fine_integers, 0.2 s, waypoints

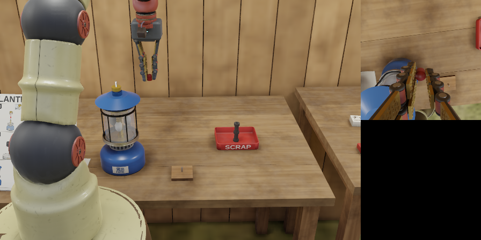R 700 -110 289, 1 0 -100, -4 -100 0, 16. Base. Camera -600 -268 825, 88 4 -48, 4 -100 -1
70013,-10986,28878,31368,-575,190,1559,0,0,0

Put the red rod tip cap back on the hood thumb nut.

63849,-5464,34014,31397,-647,49,899,31,-78,0
